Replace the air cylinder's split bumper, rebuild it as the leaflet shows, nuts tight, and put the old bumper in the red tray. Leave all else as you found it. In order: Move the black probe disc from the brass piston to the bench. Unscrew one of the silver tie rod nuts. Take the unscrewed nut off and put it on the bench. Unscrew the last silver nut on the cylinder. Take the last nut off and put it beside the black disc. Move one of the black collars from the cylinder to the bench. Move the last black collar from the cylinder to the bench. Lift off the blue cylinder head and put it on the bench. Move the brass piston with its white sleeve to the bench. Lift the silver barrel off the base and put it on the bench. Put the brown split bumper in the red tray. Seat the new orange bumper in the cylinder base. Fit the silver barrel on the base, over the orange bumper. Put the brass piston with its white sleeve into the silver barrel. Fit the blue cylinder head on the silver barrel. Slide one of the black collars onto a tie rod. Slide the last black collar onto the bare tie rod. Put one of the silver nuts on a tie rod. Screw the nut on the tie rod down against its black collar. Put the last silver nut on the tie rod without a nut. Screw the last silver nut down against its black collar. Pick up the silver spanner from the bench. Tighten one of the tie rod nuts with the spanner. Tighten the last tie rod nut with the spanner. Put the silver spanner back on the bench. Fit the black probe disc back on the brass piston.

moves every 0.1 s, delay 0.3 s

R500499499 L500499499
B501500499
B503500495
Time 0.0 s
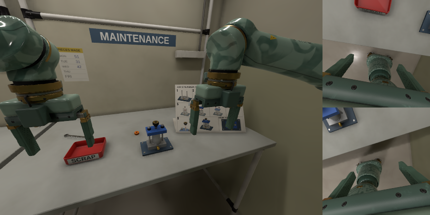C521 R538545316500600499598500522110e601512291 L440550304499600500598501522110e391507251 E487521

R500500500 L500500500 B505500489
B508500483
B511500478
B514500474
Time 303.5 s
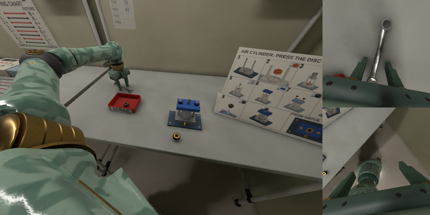C544 R598536254499600499574500433110e610501186 L441599397500600500561500579046e409536332 E542544

L512472484500507500500
L520479475500510500500
L527489468499513500500
L533497460499517500500
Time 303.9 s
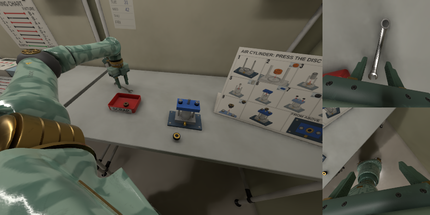C544 R598536254499600499574500433110e610501186 L442591395500600501564499577046e406535330 E542544

L538500454499520500500
L539501452499520500500
L540501451499520500500
L541501451499521500500
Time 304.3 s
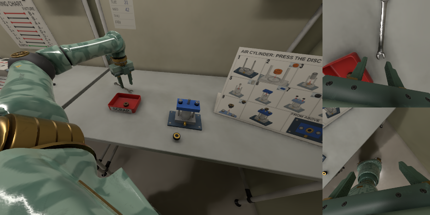C544 R598536254499600499574500433110e610501186 L452587383500600501577499564046e404536328 E542544

L541501450499521500500
L540501450499521500500e517487512
L541501450499521500500e523483512
L541501451499521500500e529482515
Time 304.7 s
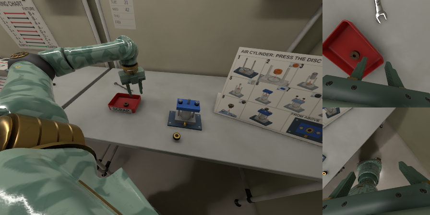C544 R598536254499600499574500433110e610501186 L471588360499600501594500535046e406535330 E542544

L541501450499521500500e534480516
L541501450499521499500
L540500450499521499500
L540501450499521500500
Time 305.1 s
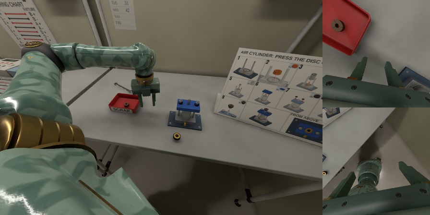C544 R598536254499600499574500433110e610501187 L488588340499600501600501506046e418527336 E542544

L539501451499521500500
L534501458499518499500
L526501467499514499500
L516504479499509499500
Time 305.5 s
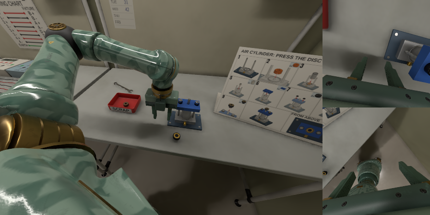C544 R598536254499600499574500433110e610501186 L505588319499600501597502475046e441519341 E542544

L508506488
L503505495
hold
L500500499500501500500
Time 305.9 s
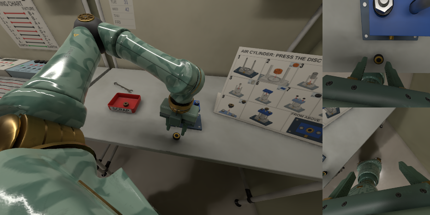C544 R598536254499600499574500433110e609501186 L514590307499600501591501459046e453517342 E542544

hold
L500501500
L500506500
L500512500
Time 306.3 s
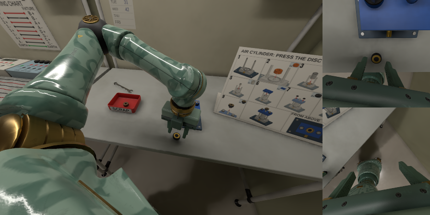C544 R598536254499600499574500433110e609501186 L515590306499600501591501458046e454518342 E542544

L500514500
L500514500
L500508500
hold
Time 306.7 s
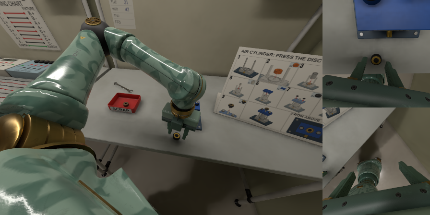C544 R598536254499600499574500433110e609501186 L515593307499600500591501458046e455519342 E542544

hold
L499500500500500500460
L499500500500500500460
L500500500500500500461
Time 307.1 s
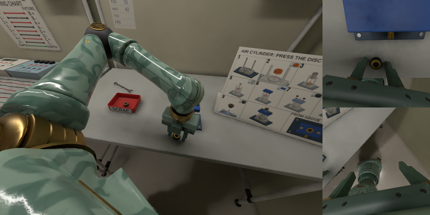C544 R598536254499600499574500433110e609501186 L515597307499600500591501458046e455522343 E542544

hold
hold
hold
L500493501
L502484504
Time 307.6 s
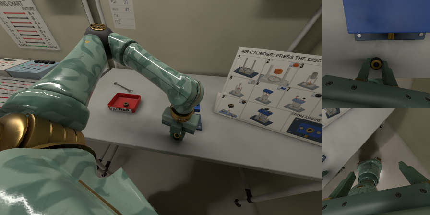C544 R598536254499600499574500433110e609501186 L515597307499600500591501458028e455522343 E542544

L505470509
L507458512
L507450514
L508446516500500500500
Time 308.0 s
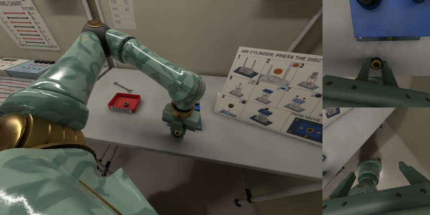C544 R598536254499600499574500433110e609501186 L516590309500600500591501458028e454518342 E542544

L508451515
L508459515
L510470518
L512480523
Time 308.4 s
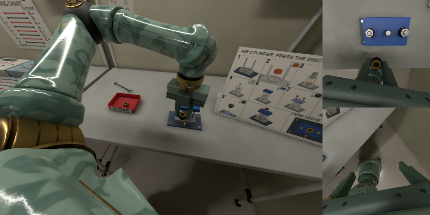C544 R598536254499600499574500433110e609501186 L519571315500600500591500458028e451510339 E542544

L513490525
L512498524
L509503517
L505506509
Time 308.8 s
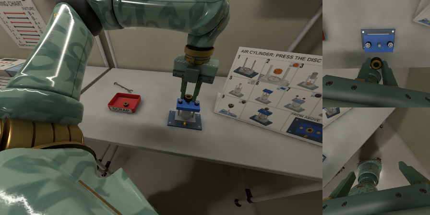C544 R598536254499600499574500433110e609501186 L524560323499600500591501458028e452505336 E542544

L501504503
L500501501
hold
hold
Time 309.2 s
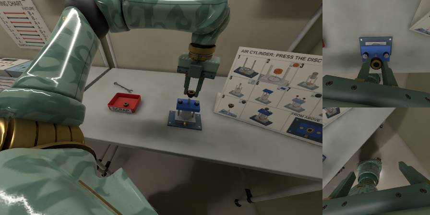C544 R598536254499600499574500433110e609501186 L527562330499600500591501458028e455507337 E542544

hold
L499501499
L499503500
L499504501
L499505501
L499505500
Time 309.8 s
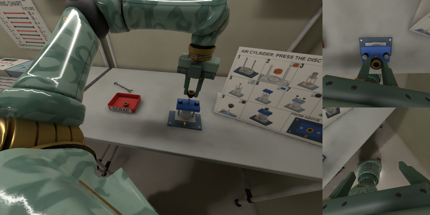C544 R598536254499600499574500433110e609501186 L527562330499600500591501458028e455507338 E542544

L499505499
L500505499
L500505500
L500505500
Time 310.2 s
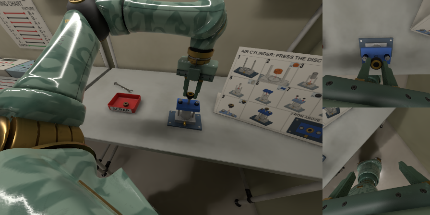C544 R598536254499600499574500433110e609501186 L527564330499600500591501458028e455508338 E542544

L499505500
L499505499
L499506499
L500508500
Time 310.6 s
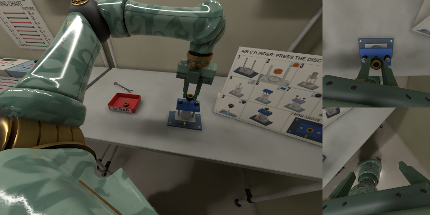C544 R598536254499600499574500433110e609501186 L527567330499600500591501458028e455509339 E542544

L500510500
hold
L499508500
L499505501
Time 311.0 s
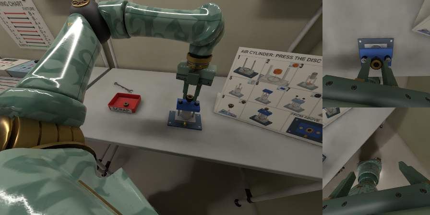C544 R598536254499600499574500433110e610501187 L527567330500600501591501458028e455510339 E542544

L500503500
L500501500
L500500500
L499499500
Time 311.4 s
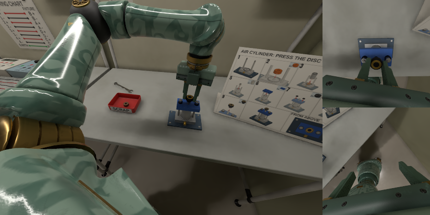C544 R598536254499600499574500433110e610501187 L527567330499600501591501458028e455510339 E542544

hold
hold
hold
L500499499500500500512
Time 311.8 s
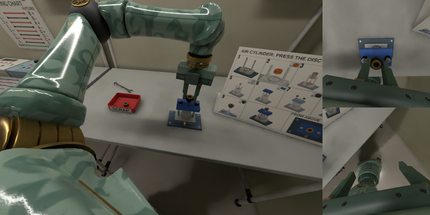C544 R598536254499600499574500433110e609501186 L527567330499600500591501458028e455509339 E542544

hold
hold
hold
hold
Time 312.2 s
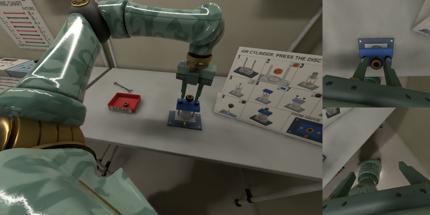C544 R598536254499600499574500433110e609501186 L527567330499600500591501458040e455509339 E542544

hold
L499497500
L499491500
L495484501
L488480503
L478480507
L470482510
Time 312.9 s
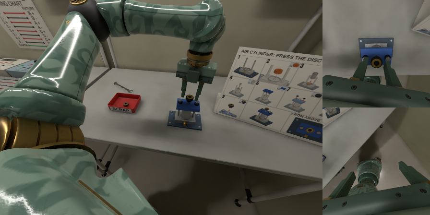C544 R598536254499600499574500433110e609501186 L526564330499600500591501458040e454508338 E542544

L462483512
L455482514
L454481515
L456482514
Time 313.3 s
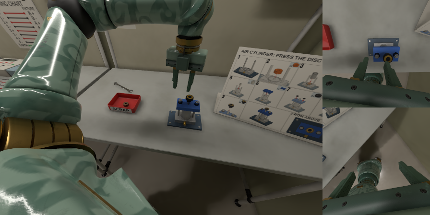C544 R598536254499600499574500433110e609501186 L514556334500600500591500458040e442506337 E542544

L465486511
L476490508
L487495504
L495498501
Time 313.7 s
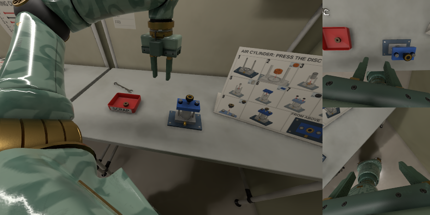C544 R598536254499600499574500433110e610501186 L497548340500600500591500458040e426509334 E542544

hold
hold
L499500500
hold
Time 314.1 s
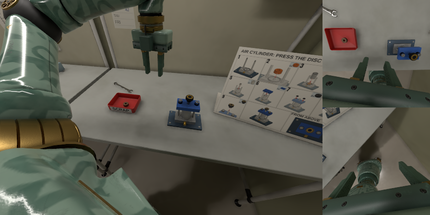C544 R598536254499600499574500433110e609501186 L494547341499600500591501458040e424509333 E542544

hold
hold
hold
hold
hold
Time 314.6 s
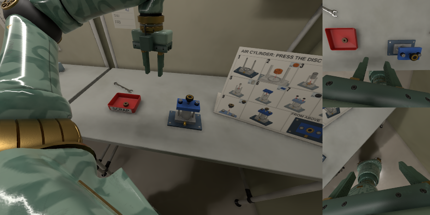C544 R598536254499600499574500433110e609501186 L493547341499600500591501458040e424509333 E542544

hold
hold
hold
hold
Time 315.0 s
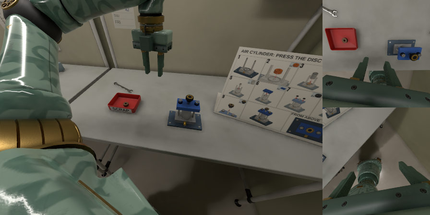C544 R598536254499600499574500433110e609501186 L493547341499600500591501458040e424509333 E542544

hold
hold
hold
hold
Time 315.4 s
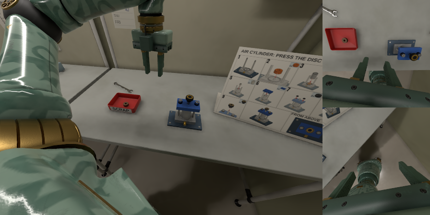C544 R598536254499600499574500433110e609501186 L493547341499600500591501458040e424509333 E542544

done
